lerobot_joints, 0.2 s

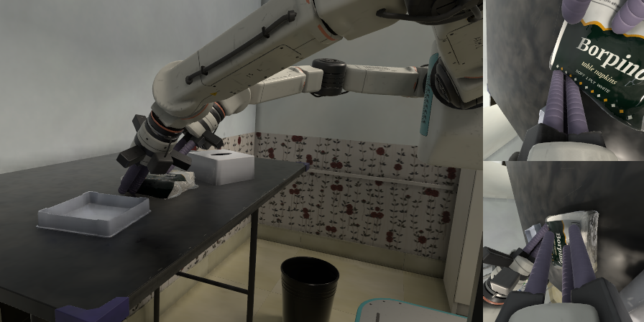R joints 93 -19 76 53 81 37 36, 658 422 801, 35 67 -66, 61 -69 -38, 30. L joints 150 72 9 100 91 32 -46, 670 512 767, 62 -11 -77, -66 -61 -44, 8. Torso joints 557. Camera 190 1028 953, 40 -90 -18, -91 -42 4
{"right_j1.pos": 93.1, "right_j2.pos": -18.6, "right_j3.pos": 75.9, "right_j4.pos": 53.1, "right_j5.pos": 80.5, "right_j6.pos": 36.5, "right_j7.pos": 36.1, "right_grip.pos": 26, "left_j1.pos": 150.2, "left_j2.pos": 71.6, "left_j3.pos": 9.4, "left_j4.pos": 99.8, "left_j5.pos": 90.6, "left_j6.pos": 31.8, "left_j7.pos": -46.0, "left_grip.pos": 7, "t1.pos": 557.1}

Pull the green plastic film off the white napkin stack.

{"right_j1.pos": 92.2, "right_j2.pos": -19.5, "right_j3.pos": 75.7, "right_j4.pos": 51.6, "right_j5.pos": 80.7, "right_j6.pos": 36.3, "right_j7.pos": 35.4, "right_grip.pos": 26, "left_j1.pos": 148.8, "left_j2.pos": 71.4, "left_j3.pos": 10.6, "left_j4.pos": 99.6, "left_j5.pos": 92.0, "left_j6.pos": 32.3, "left_j7.pos": -54.1, "left_grip.pos": 0, "t1.pos": 556.3}
